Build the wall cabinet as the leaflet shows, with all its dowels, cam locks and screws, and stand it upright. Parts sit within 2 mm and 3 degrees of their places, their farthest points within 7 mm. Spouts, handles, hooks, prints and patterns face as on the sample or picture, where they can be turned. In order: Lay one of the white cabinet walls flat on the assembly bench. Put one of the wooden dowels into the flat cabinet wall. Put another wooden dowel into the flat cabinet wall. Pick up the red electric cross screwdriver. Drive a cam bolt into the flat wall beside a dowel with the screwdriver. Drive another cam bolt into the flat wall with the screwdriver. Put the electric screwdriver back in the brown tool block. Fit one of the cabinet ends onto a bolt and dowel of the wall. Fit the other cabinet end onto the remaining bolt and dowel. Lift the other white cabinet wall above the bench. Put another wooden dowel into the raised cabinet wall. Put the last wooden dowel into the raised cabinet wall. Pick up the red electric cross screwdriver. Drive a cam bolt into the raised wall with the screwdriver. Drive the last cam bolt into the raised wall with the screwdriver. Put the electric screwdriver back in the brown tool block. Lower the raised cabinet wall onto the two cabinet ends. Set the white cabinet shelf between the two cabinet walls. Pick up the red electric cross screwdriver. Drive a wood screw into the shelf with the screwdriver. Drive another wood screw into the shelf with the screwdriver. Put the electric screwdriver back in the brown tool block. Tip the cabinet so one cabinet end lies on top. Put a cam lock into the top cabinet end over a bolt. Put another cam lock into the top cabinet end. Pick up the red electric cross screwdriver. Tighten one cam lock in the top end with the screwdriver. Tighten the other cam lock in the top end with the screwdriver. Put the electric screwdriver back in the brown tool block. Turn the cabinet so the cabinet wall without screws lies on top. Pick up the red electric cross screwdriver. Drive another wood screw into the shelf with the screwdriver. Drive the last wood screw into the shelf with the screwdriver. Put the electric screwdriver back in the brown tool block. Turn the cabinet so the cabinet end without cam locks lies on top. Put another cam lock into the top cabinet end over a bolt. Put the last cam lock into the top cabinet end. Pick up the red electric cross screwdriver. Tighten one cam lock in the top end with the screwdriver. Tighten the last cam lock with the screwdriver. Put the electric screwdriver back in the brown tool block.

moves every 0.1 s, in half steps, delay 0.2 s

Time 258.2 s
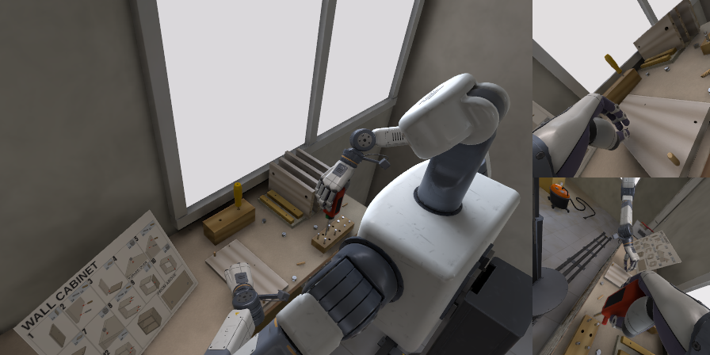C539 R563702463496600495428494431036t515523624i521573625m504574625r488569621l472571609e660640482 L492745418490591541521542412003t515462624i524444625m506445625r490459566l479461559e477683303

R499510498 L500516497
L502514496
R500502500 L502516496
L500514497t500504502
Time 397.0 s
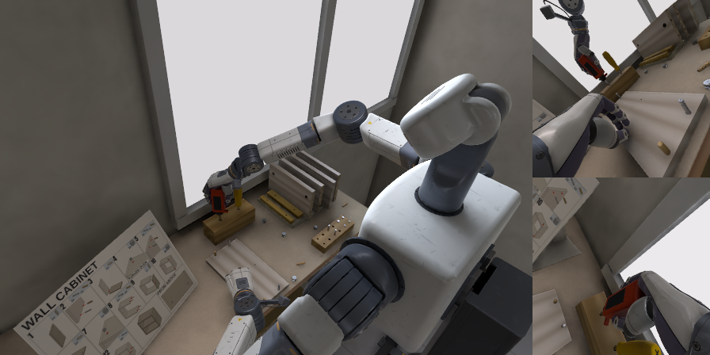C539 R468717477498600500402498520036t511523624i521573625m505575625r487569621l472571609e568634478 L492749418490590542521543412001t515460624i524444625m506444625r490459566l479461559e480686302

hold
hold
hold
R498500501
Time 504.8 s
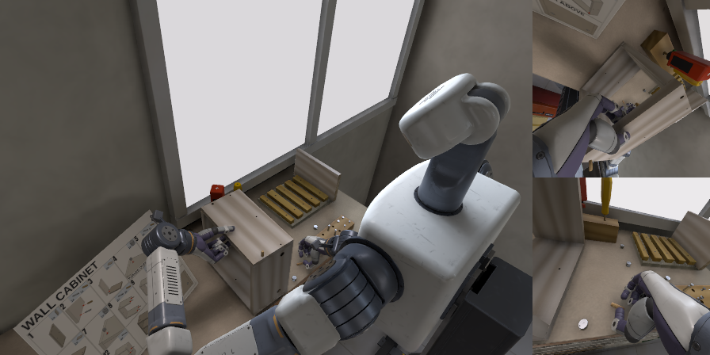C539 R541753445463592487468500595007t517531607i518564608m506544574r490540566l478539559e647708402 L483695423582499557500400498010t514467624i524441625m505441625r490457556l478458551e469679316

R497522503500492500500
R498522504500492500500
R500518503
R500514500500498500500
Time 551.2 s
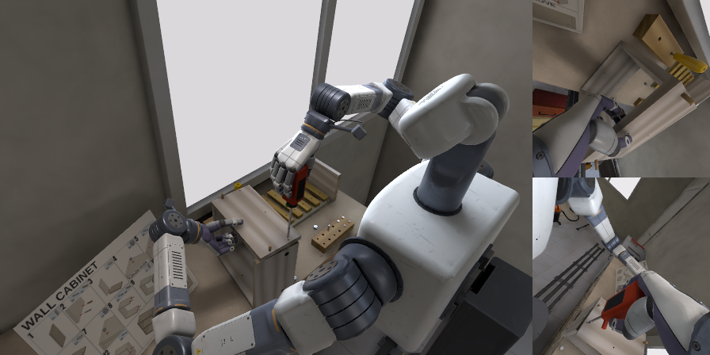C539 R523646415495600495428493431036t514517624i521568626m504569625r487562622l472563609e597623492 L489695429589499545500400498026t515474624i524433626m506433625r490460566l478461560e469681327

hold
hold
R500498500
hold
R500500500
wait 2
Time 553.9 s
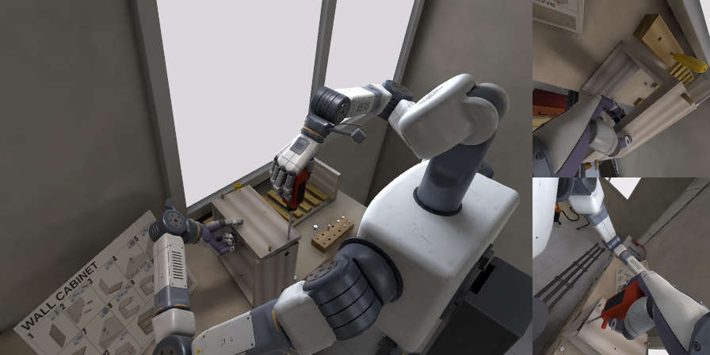C539 R523647415495600495428493431036t515517624i521568626m504569625r488562622l472563609e597624492 L489695429589499545500400498026t515474624i524433626m506433625r490460566l478461560e469681327

hold
hold
hold
hold
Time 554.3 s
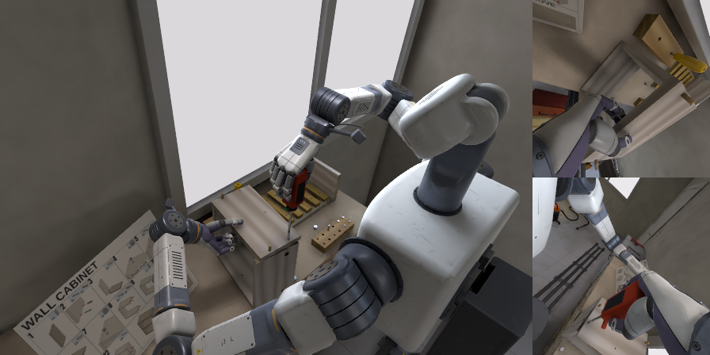C539 R523647415495600495428493431036t515517624i521568626m504569625r488562622l472563609e597624492 L489695429589499545500400498026t515474624i524433626m506433625r490460566l478461560e469681327

hold
R500500500500506500500
R500502500500512500500
R500502500500524500500
R500502500500534500500
R498500501501540502500
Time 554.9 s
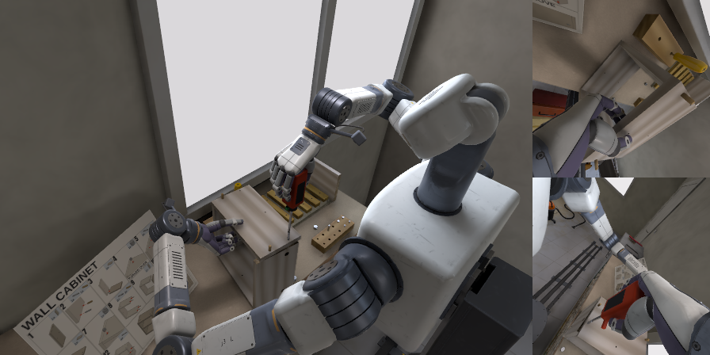C539 R523647415495600495424493435036t515517624i521568626m504569625r488562622l472563609e597623492 L489695429589499545500400498026t515474624i524433626m506433625r490460566l478461560e469681327

R497500500500542500500
R497500500500542500500
R497500500500538500500
R498500501500524500500
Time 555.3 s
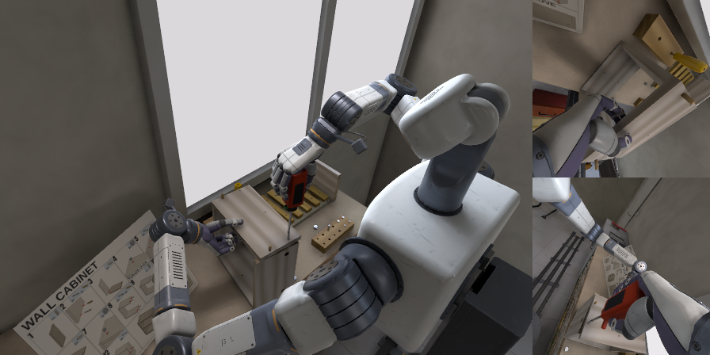C539 R523648415494600497410493458036t515517624i521568626m504569625r488562622l472563609e598619491 L489695428589499545500400498026t515474624i524433626m506433625r490460566l478461560e469681327

R500500500500510500500
Rt504535490m500484493r500500501
hold
hold
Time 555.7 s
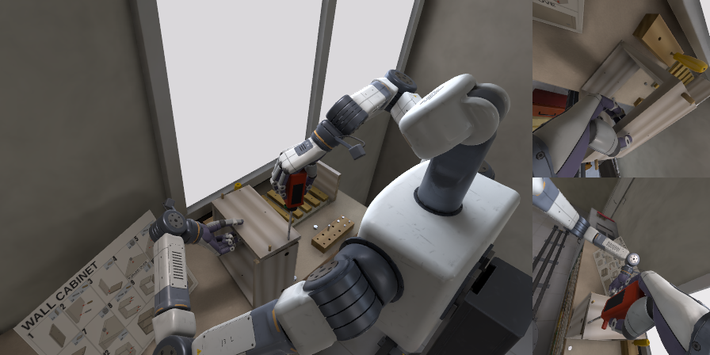C539 R523647415494600498404493471036t515517624i521568626m504569625r488562622l472563609e596616491 L489695428589499545500400498026t515474624i524433626m506433625r490460566l478461560e469681327

R500504500 Lt500494500i500506500m500505500
R500508500
R501510502 Lt500494500i500506500m500505500
R501512502 Lt500498500i500506500m500505500
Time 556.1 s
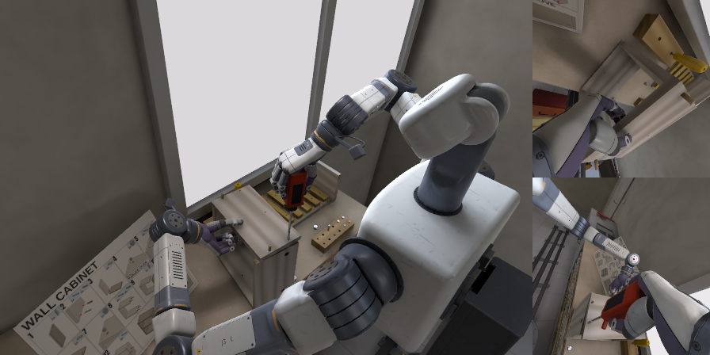C539 R523648415493600498404493471036t515517624i521568626m504568625r487562622l472563609e596615491 L489695428589499545500400498021t515471625i524436626m506435625r490460566l478461560e469681327

R503516503 L498500501t500501500i500506500m500505500
R501518502 Li500503500m500505500
R500518503 Lt500494499i499504499m500502499
Lt501483495i498509496m499506496r500500498l501500498
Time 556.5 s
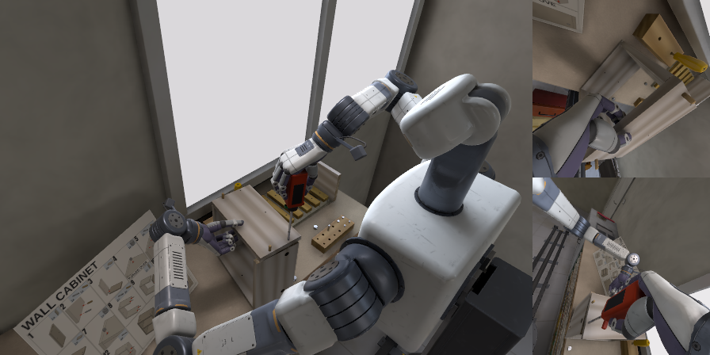C539 R523648415493600498405493471036t515517624i521568625m504569625r487562622l472563609e597616491 L489695428589500545500400498014t516470625i524441626m507441626r490460566l478461560e469680327

Lt502474490i498514494m499511494r500500497
Lt502473489i497515494m499513494r500500497l501500497
Lr500500497
R504516505 Lr500500497l501500497
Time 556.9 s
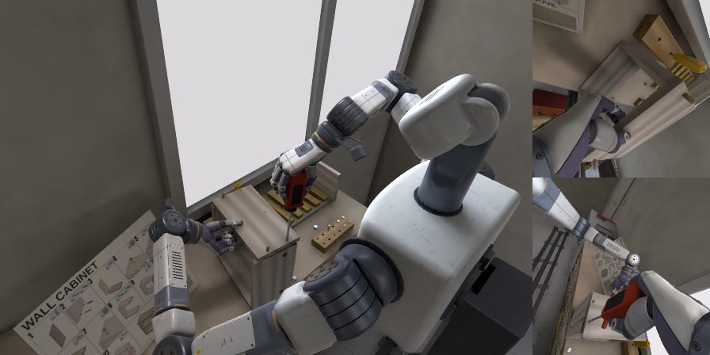C539 R523648415492600497405492471036t515518624i521568626m504569625r487562622l472563609e597616491 L488695428589499545500400498010t516467624i524442626m506442625r490460564l479461558e469680327

Lm499512494r500500497
Lr500500497l500500498
Lr500500497l500500498
R503514503
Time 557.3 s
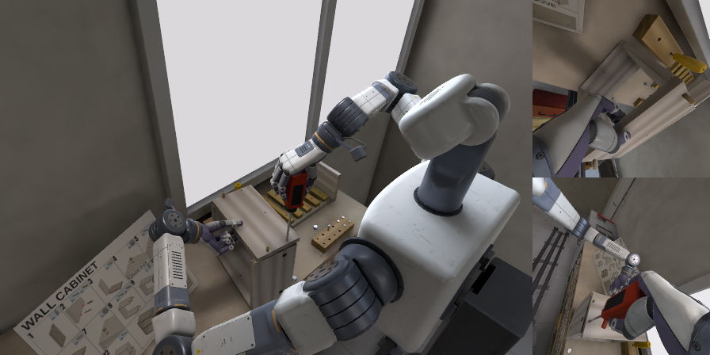C539 R523648415492600497405491471036t515518624i521568626m504569625r487562622l472563609e597617491 L488695429589500545500400498010t515467624i523441626m506442625r490460561l479461555e469680327

Lr500499498l500499498
R503514503
hold
Lr499499499l500499499
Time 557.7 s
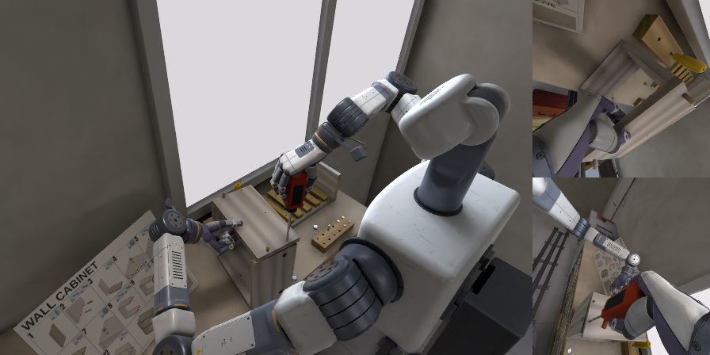C539 R523649415492600497405491471036t515518624i521568626m504569625r487562622l472563609e598617491 L489695429589500545500400498010t515467624i523441626m506442625r491460558l479460553e469680327

R503514503
hold
Lr500498499l500499499
R501514504
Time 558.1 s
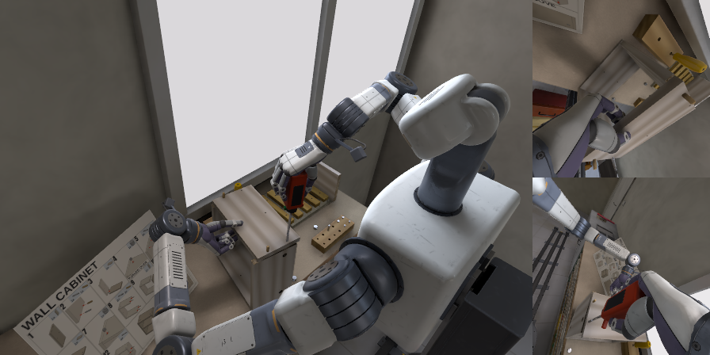C539 R523649415492600497405491471036t515518624i521568626m504569625r487562622l472563609e597617491 L489695429589500545500400498010t515467624i523441626m506442625r490459557l478459552e469680327

hold
hold
R503514503
hold
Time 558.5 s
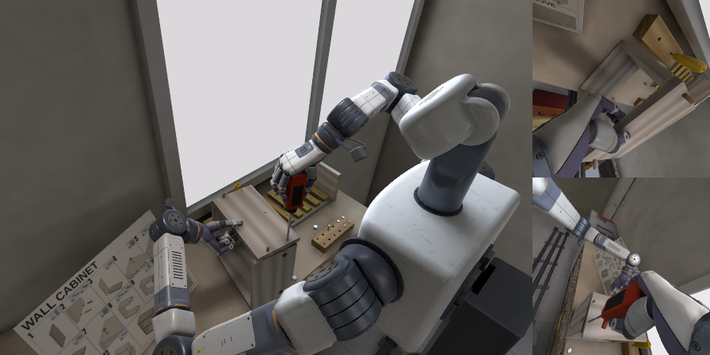C539 R523649415492600497405492471036t515518624i521568626m504569625r487562622l472563609e597617491 L489695429589500545500400498010t515467624i523441626m506442625r490457556l478458551e469680327

hold
R501516504
hold
hold
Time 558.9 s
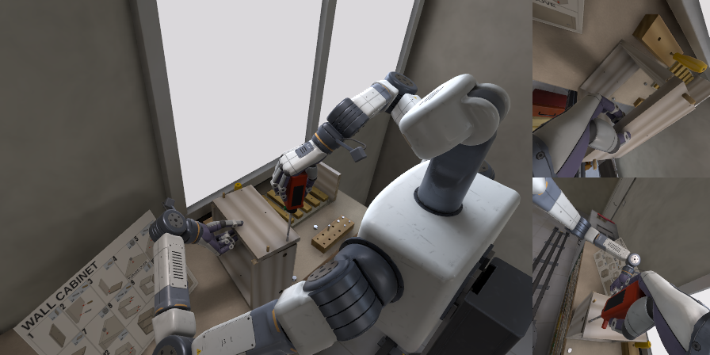C539 R523649415492600497405492471036t515518624i521568626m504569625r487562622l472563609e597617491 L489695429589500545500400498010t515467624i523441626m506441625r490457556l478458551e469680327

hold
hold
hold
hold
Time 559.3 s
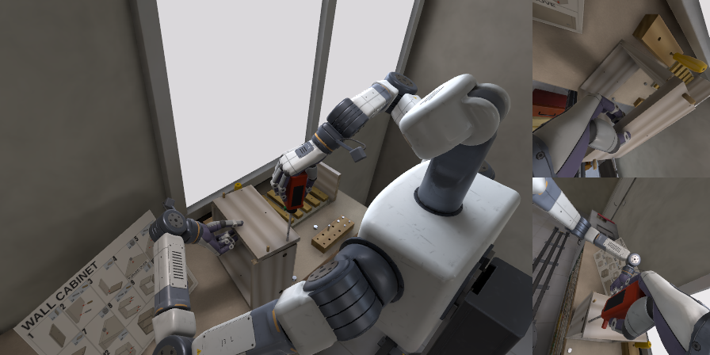C539 R523649415492600497405492470036t515518624i521568626m504569625r487562622l472563609e597617491 L489695429589500545500400498010t515467624i523441626m506441625r490457556l478458551e469680327

hold
R501516504
Rt504534491r500499499
hold
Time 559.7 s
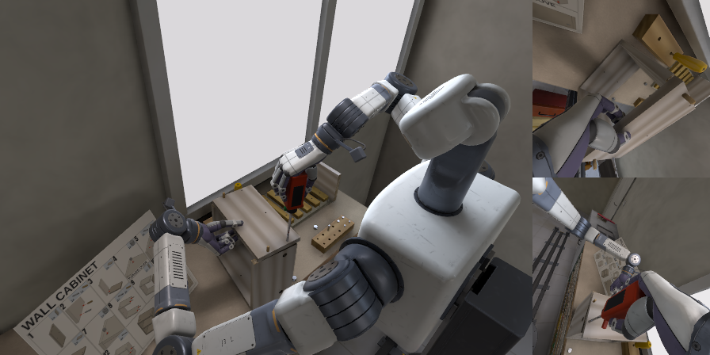C539 R523649415492600497405492470036t515518624i521568626m504569625r487562622l472563609e597617491 L489695429589500545500400498010t515467624i523441626m506441625r490457556l478458551e469680327

hold
Rr500497499 Lt501474490m499512495
R501516504
hold
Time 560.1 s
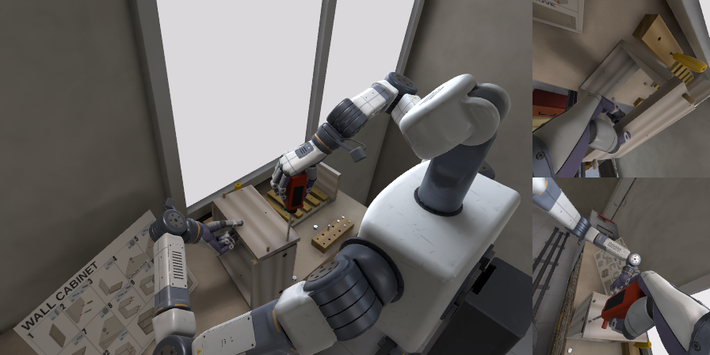C539 R523649415492600497405492470036t515518624i521568626m504569625r487562622l472563609e597618491 L489695429589500545500400498010t515467624i523441626m506441625r490457556l478458551e469680327

hold
hold
R501516504
hold
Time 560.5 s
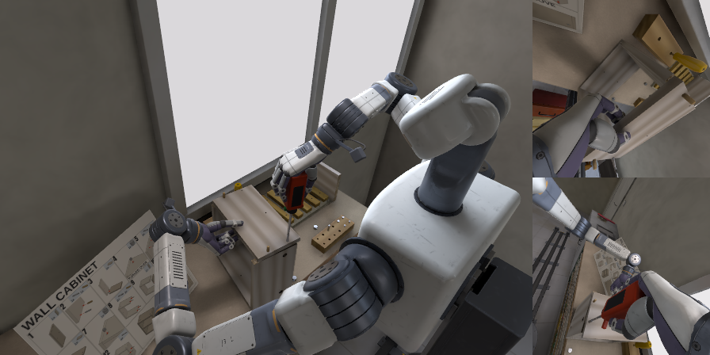C539 R523649415492600497405492470036t515518624i521568626m504569625r487561621l472563609e597618491 L489695429589500545500400498010t515467624i523441626m506441625r490457556l478458551e469680327

hold
R501516504
hold
hold
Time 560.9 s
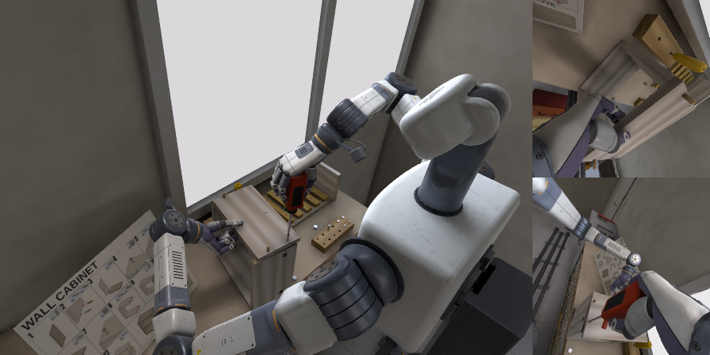C539 R523650415492600497405492470036t515518624i521568626m504569625r487561621l472563609e597618491 L489695429589500545500400498010t515467624i523441626m506441625r490457556l478458551e469680327

R501516504
hold
hold
hold
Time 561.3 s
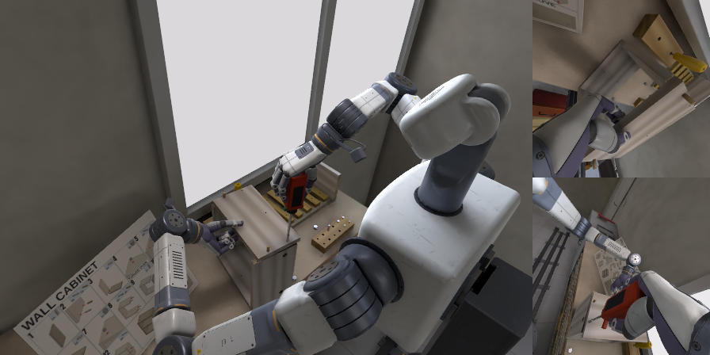C539 R523650415492600497405492470036t515518624i521568626m504569625r487561621l472563609e597618491 L489695429589500545500400498010t515467624i523441626m506441625r490457556l478458551e469680327

R501518504
hold
Rt504536489i499479493m501488496r501496499
hold
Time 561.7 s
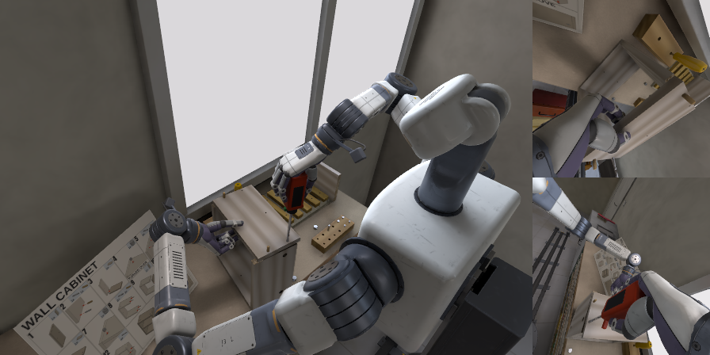C539 R523650415492600497405492470036t514518624i521568625m504569625r487561621l472563609e597618491 L489695429589500545500400498010t515467624i523441626m506441625r490457556l478458551e469680327

hold
Rr500499500
hold
hold
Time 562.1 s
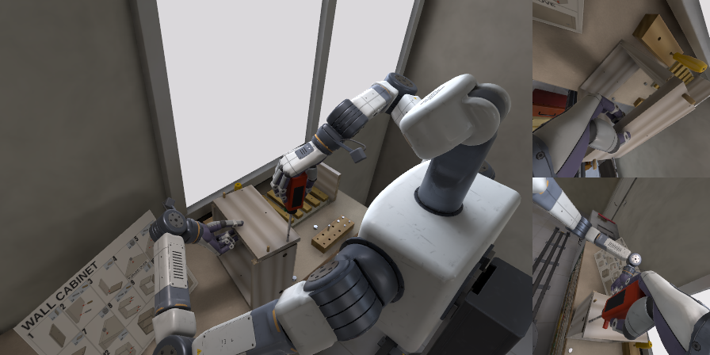C539 R523650415492600497405492470036t513518624i521568626m505570626r487559621l472563609e597618491 L489695429589500545500400498010t515467624i523441626m506441625r490457556l478458551e469680327

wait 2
R500512503 Lt500487496i499508498m500506498
R500504503502502499500 Lt501500500i500501500m500501500
R500500500 Lt500502500i500498500m500498500
R500496500500500500500 Lt500504500i499496500m500496500
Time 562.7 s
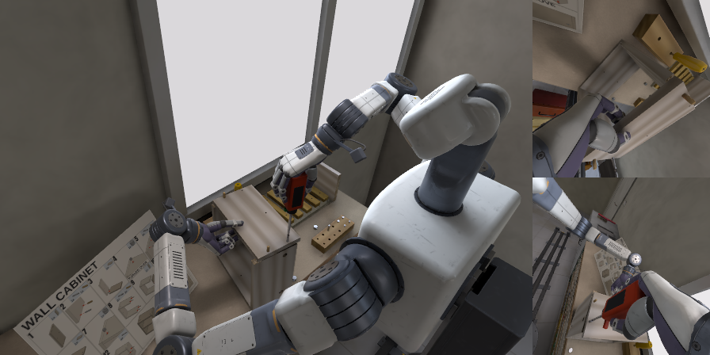C539 R523650415493600497405492470036t512519624i521568626m505570626r487560622l472563609e597618491 L489695429589500545500400498011t515467624i523441626m506441625r490457556l478458551e469680327

R502494499 Lt500507499i500491499m500492499r500501502l500501501
R501490502t506535490r501500500 Lr500503503l501502505
R500482500501502502500 Lt500503500i501496499m500496500r500502506l500501503
R500474500 Lr500501504l501501506
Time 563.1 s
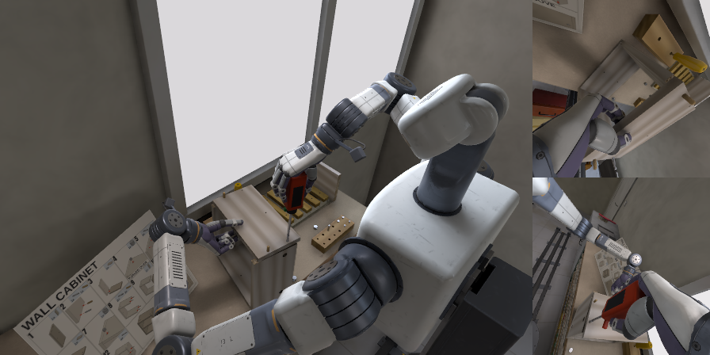C539 R523649415493600496405492470036t513518624i521569626m505570626r487560622l472563609e597618491 L489695429590499545500400498020t515472624i523437626m506437625r490457556l478458551e469681327

R502470499e502474496 Lt500499500l500501504
R502470499 Lt500499500r500500502
R500478500 Lr500500502l500500502
Lr500500502
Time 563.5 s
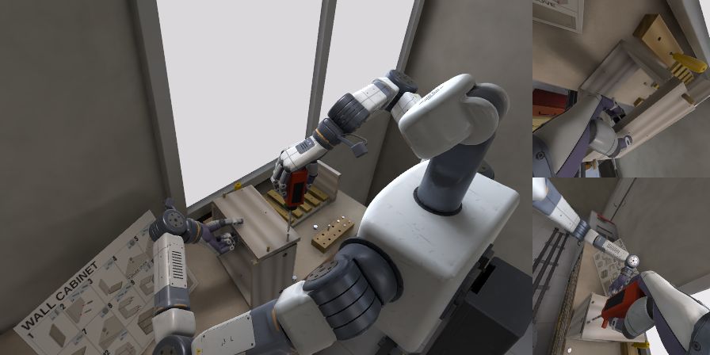C539 R523645415492600497405492470036t515519624i521569626m505570626r488560622l472563609e597615491 L489695429589499545500400498027t515475624i524432625m506433625r490460562l478460557e469680327

Lr500500502l501500501
Lr500500502
Lr500500502
hold
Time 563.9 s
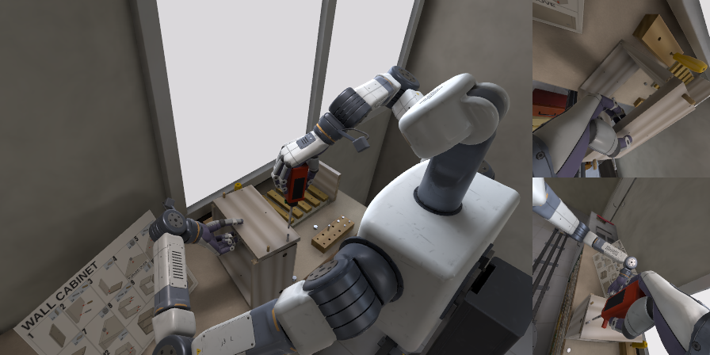C539 R523643415492600497405492470036t515519624i521569626m505570626r488560622l472563609e598613490 L489695429589499545500400498026t515474624i524433625m506433625r490460565l479460559e469680327

R503502503500498500500t503534489
R515518521500488500500
R532536544500476500500
R548554567500466500500
R557562578500462500500
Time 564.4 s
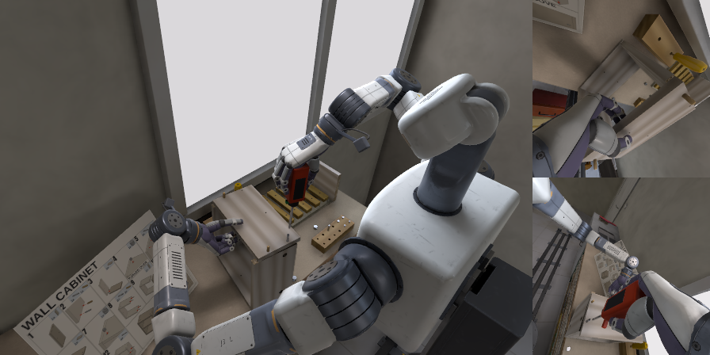C539 R525645417493600497406492466036t514519624i521569626m505570626r488560622l472563609e600615491 L488695428589499545500400498026t515474624i524433625m506433625r490460566l479460559e469680327

R559568581502458499500
R555568579502458499500
R553568576503458500500
R553568579503456500500
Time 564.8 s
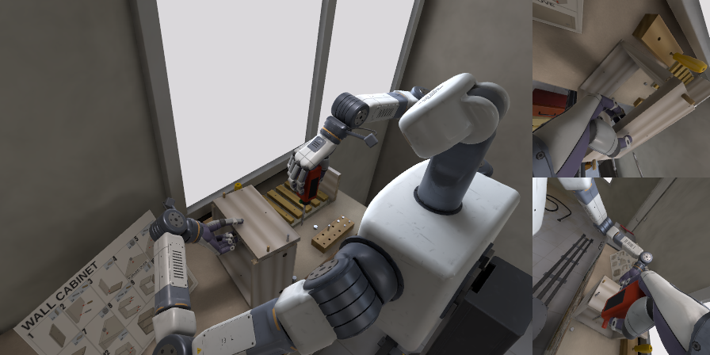C539 R536658432494600495418492443036t514519624i521569626m505570626r488560622l472563609e621629494 L489695429589500545500400498026t515474624i524433625m506433625r490460566l479460559e469680327

R557568580503456500500e571528482
R557566580500456500500e557520484
R557568580502458499500e545518486
R555568579502458499500e529518488
